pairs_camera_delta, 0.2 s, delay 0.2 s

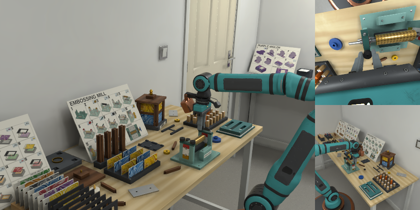R 213 105 1721, -2 95 31, -51 26 -82, 24. Base. Camera 756, 2 -95 -31

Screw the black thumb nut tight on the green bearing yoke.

position x=+0 y=+0 z=+0 rotation rx=-1.5 ry=+55.8 rz=+18.7 grip=-24 | base forward=+0 left=+0 turn_left=+0.0
